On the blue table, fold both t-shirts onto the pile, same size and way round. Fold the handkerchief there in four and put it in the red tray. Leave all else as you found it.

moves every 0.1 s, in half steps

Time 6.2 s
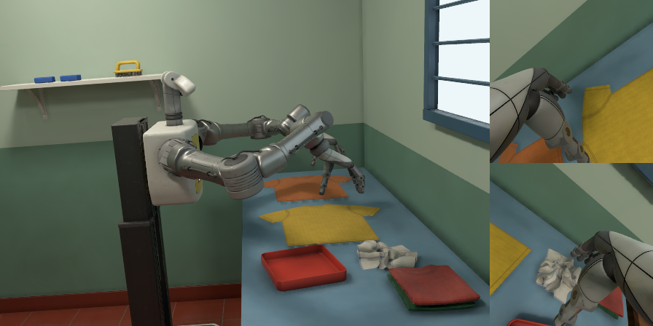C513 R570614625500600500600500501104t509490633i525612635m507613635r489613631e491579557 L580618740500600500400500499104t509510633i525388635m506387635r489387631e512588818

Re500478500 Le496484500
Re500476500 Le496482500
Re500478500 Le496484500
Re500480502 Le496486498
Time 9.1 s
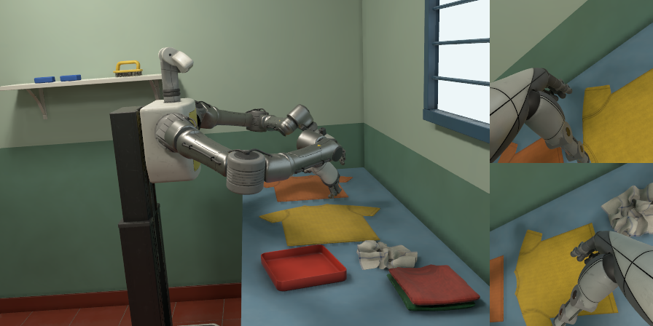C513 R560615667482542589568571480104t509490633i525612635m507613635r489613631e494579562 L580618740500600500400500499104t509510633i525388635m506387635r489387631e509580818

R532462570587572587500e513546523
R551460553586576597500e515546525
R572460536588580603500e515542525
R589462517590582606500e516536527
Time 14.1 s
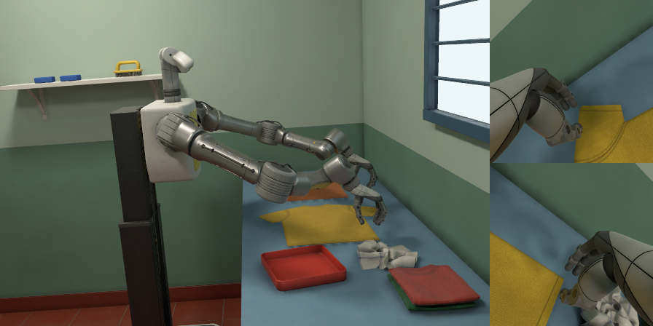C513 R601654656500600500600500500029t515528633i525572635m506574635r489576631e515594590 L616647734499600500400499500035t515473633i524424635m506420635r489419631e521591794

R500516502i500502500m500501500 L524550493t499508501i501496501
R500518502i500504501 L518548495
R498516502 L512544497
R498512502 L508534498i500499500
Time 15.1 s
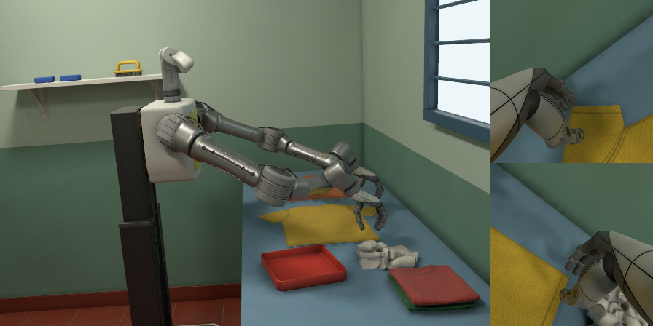C513 R601659656500600500600500500034t514526634i525576635m506576635r489576631e514597592 L621659733500600500400500500041t514478634i525420635m506420635r489420631e522597785

hold
L496496502e504494494
L494496502e504494496
hold
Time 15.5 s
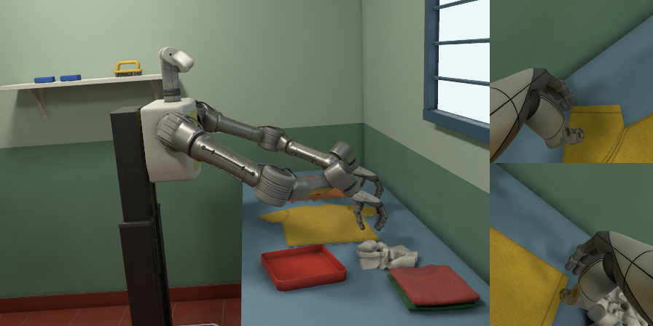C513 R601659656500600500600500500034t514526634i525576635m506576635r489576631e514597592 L620659733500600500400500500041t514478634i525420635m506420635r489420631e522597785

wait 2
R498500500 L498500500
R498502500 L498502500
R496508502 L496506500
R496510502 L496510500
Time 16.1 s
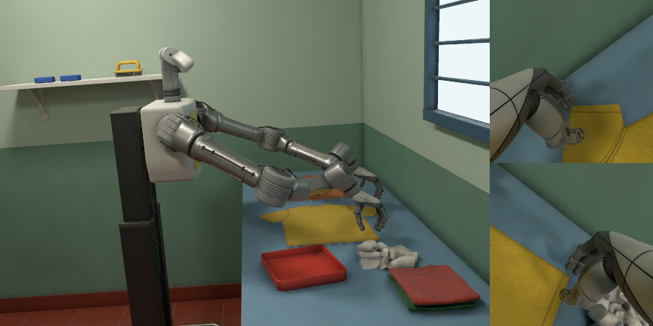C513 R601660657500600500600500500034t514526634i525576635m506576635r489576631e514598592 L620660733500600500400500500041t514478634i525420635m506420635r489420631e522597785

R496512502e504502508 L496514500
R498514502 L498516498
R498514502 L498514498
R496512502 L496512498500498500500
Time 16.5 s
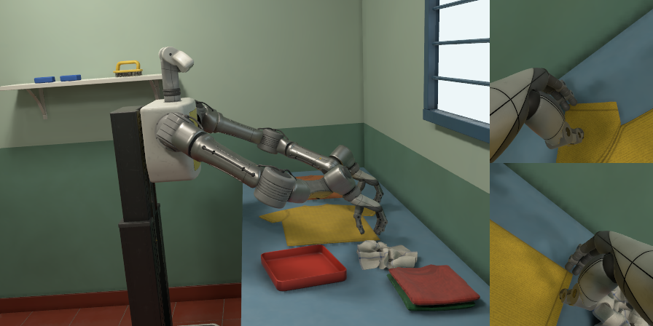C513 R601664657500600500600500500034t514526634i525576635m506576635r489576631e514599593 L620663733500600500400500500041t514478634i525420635m506420635r489420631e522599784

R496506502 L496508500
R498504502 L496506500
hold
hold
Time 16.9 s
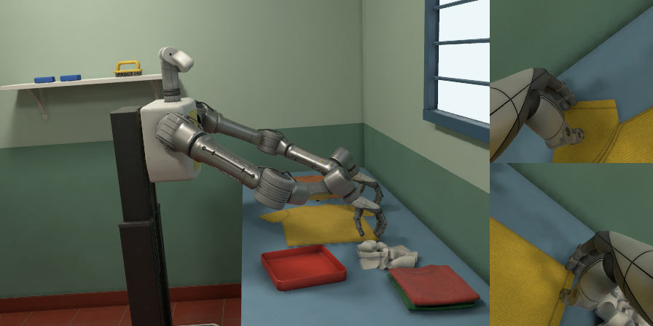C513 R601665657500600500600500500034t514526634i525576635m506576635r489576631e513600593 L620665733500600500400500499041t514478634i525420635m506420635r489420631e521600783

hold
R498498500 L498498500
R498500500 L498500500
R498502500 L498504502
L498506502
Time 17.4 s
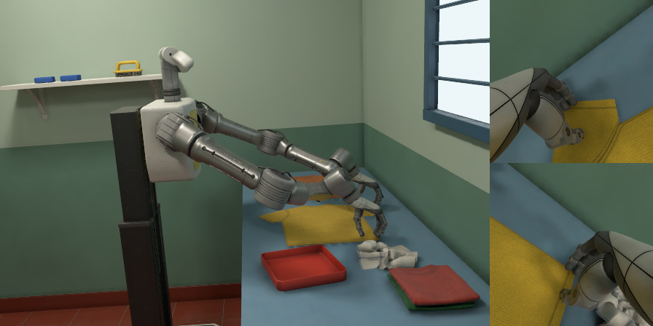C513 R601666657500600500600500500034t514526634i525576635m506576635r489576631e513600593 L620666733500600500400500499041t514478634i525420635m506420635r489420631e521600783

R498500502 L498506500
R498500502 L498504500
R498502500 L496502500
L496502502
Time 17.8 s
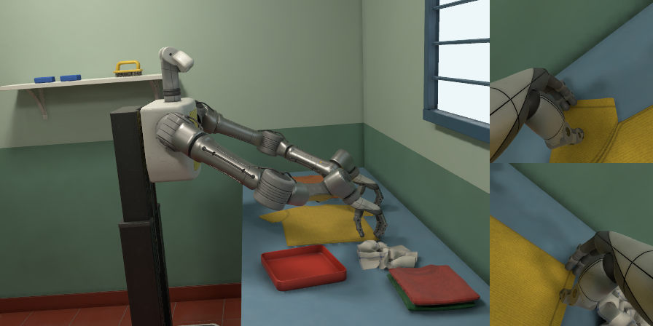C513 R601666657500600500600500500034t514526634i525576635m506576635r489576631e513600593 L620667733500600500400500499041t514478634i525420635m506420635r489420631e521601782

R496500500
L498500500
R498500500 L498500500
hold
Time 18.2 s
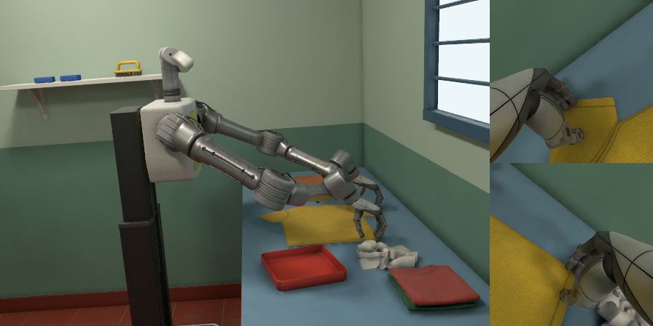C513 R601667657500600500600500500034t514526634i525576635m506576635r489576631e513601593 L620668733500600500400500499041t514478634i525420635m506421635r489420631e521601782

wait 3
R498500502 L498500500
R498502502 L498502500
L496502502
R498500500 L496502502
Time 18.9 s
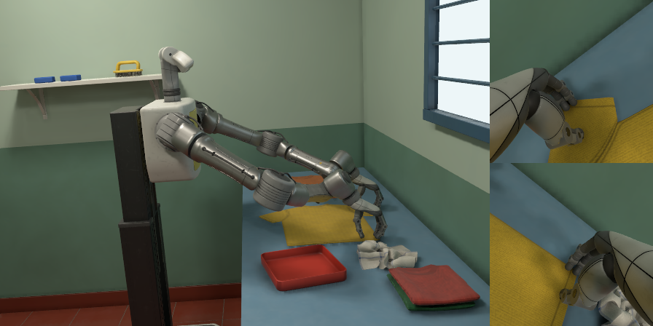C513 R601667657500600500600500500034t514526634i525576635m506576635r489576631e513601594 L620668733500600500400500499041t514478634i525421635m506421635r489420631e521601782

R498502500 Lm500499500
L498504502
R498502500
hold
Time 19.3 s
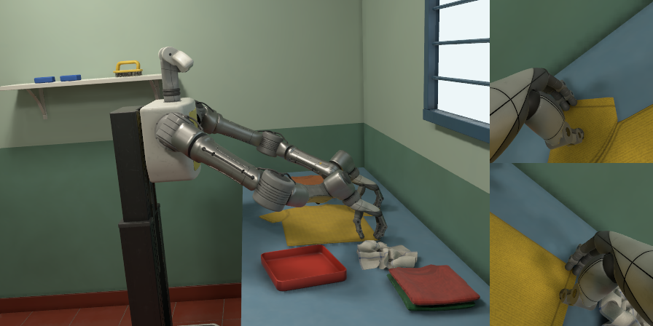C513 R601668657500600500600500500034t514526634i525576635m506576635r489576631e513601594 L620668733500600500400500500041t514478634i525421635m506421635r489420631e521601782

Li500499501
R498502502 L496504502
hold
R498502500 Lt500500501
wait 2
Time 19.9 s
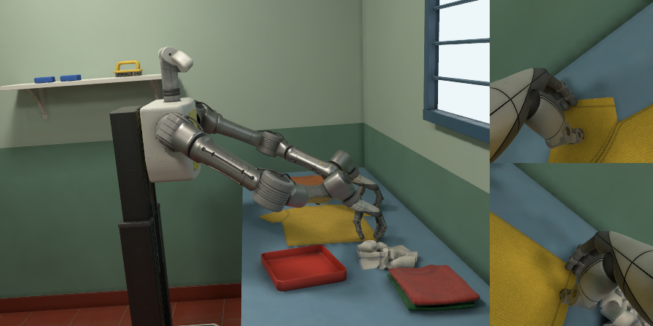C513 R601668657500600500600500500034t515526634i525576635m506576635r489576631e513602594 L620668733501600500400501500041t514478635i525421636m506420635r489420631e521602782

hold
Lt500501500
Rt500500501m500500501 Lt500501499
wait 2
R498504500 Li500498500
Rt500503500i500499500m500499500r500497500 Lt500498500i500502499m500502500r500502500
R496504500t501507498i500497499m500498499r500494500 L494506502t500493499i500506499r500506500
R494504500t501515497i500493499m500496499 Lt501480496i499513498m500505499r500506500
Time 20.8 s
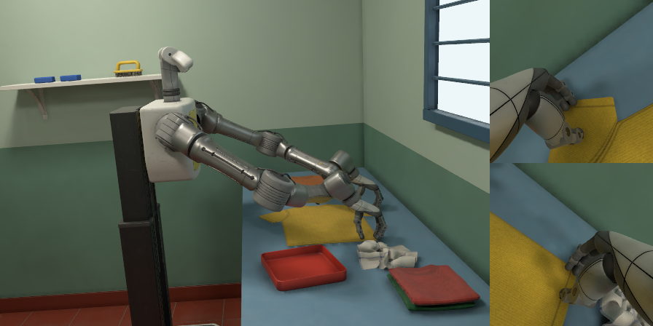C513 R601668657500600500600500500031t515527635i525575635m506575635r489573631e513602594 L620668733501600500400501500039t514477634i525422635m506421635r489422631e521602782

R492502500t502523493i499488497m500493498r500496500 L492504502t503466489i498521495m500509497r500505500
Rt503530488i498484495m500491497 L490504501t504460483i498524492m500513496r500504500
R494502502t503529486i498482494m500490497r500497500 L490504501t502473488i498518494m500512497r500505500
R492500502t501522489i499486495m500491498 L492500502t500485494i499513496r500506500
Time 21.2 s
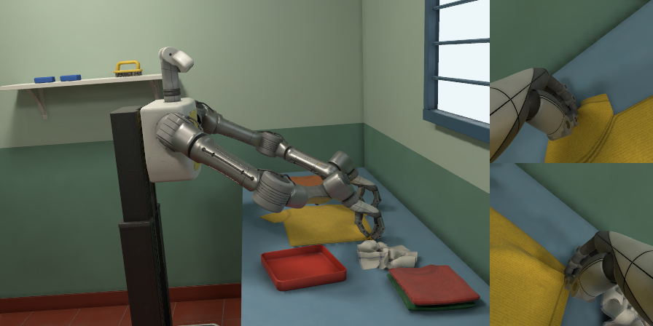C513 R600669657500600500600500500000t519551627i524564633m506566632r489569631e512602593 L619669733500600500400500499000t519449626i524437632m506434631r489428631e520602783

R492500502t501517492r500497500 L492502500t499489496i499513496m500504500r500506500
R494502500t500514493i498485494m500494498r500496500 L492504500t499490497i499513496m500503501r500506500
R494502500t500511495i498485495m500495499r500495500 L490506499t499494498i498512497r500506500
R494504500t500511495 Lt499495499m500502501
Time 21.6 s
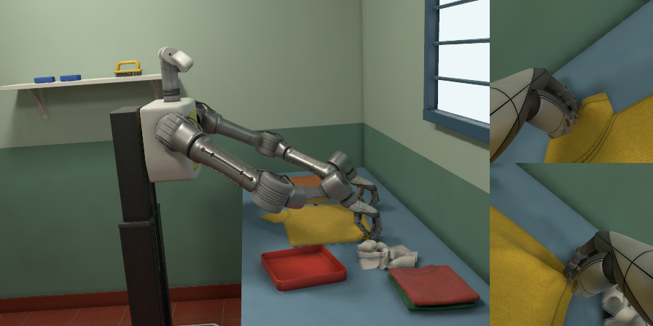C513 R599669657500600500600500500000t521558625i524563633m506559631r489565631e512602593 L618668733500600500400500499000t519449628i525437634m506438632r489436631e520602784

R494504500t499510496r500497500 L492506502t499496499i499511497r500504500
R494506500t500514493i497482493m500497499r500497500 L492508502t499491497i499513496m500503500r500503500
R494504502t500513493 L490508501t499492497
R492504502t501518489i496478491m499495499r500498500 L490508499t501483492i497518493m500506498r500502500
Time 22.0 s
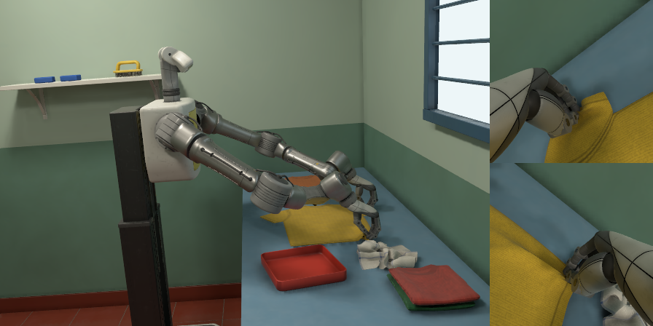C513 R598668657501600500600499500000t521558626i525564634m506556631r489561631e512603592 L617668733501600500400501499000t519450629i525438635m506439633r489440631e519603784

R492504500t501520488i496476490r500498500 L490508499t501481490i497519492m500506497r500502500
Rt501520488m500496499 L490508501t502474486i496523490m499508497
R496504500t502521487i497475489m500497499r500498500 L490508501t503473484i496524489m499509496r500502500
R496504502t502521487i492478490m500496499r500498500 Lt503472484i495524489
